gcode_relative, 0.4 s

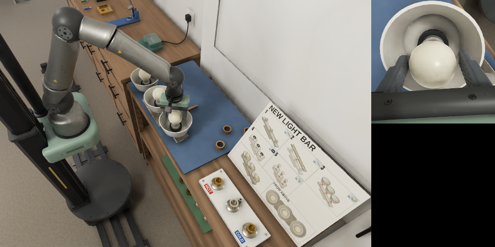R 445 -252 112, 0 0 -100, -81 59 0, 69. Base. Camera 147 -887 953, 30 55 -78, 88 -47 1

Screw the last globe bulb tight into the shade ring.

G91 G1 X-0.2 Y-0.4 Z0.1 A0.0 B0.1 C14.5 S59.7
